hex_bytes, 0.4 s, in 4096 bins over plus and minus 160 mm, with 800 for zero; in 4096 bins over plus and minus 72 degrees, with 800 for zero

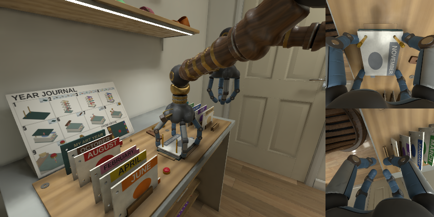R 293 182 723, 0 100 0, 19 0 98, 34, tips 0 -27 179, 26 0 179, 0 27 179, -26 0 179. L 66 332 576, 0 100 0, -99 0 -13, 150, tips 0 87 179, 82 -2 179, 3 -82 179, -84 2 179. Base. Camera 1168, 0 30 95, 100 1 0

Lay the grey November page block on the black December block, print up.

800800800800800800D368008008008008008008008008008008008007FD7FD69B8008008002CB80084C7FE8658037FF7FE79C7FF7AE7FE7FF800800800
